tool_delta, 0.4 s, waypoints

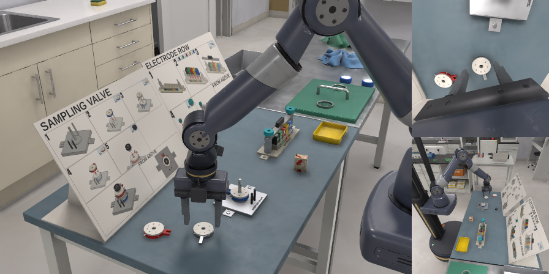R -18 629 815, 0 100 0, 99 0 -14, 59. Base. Camera 666, -1 46 89, 100 2 0

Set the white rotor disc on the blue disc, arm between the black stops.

R501503523499499500500 B500500500
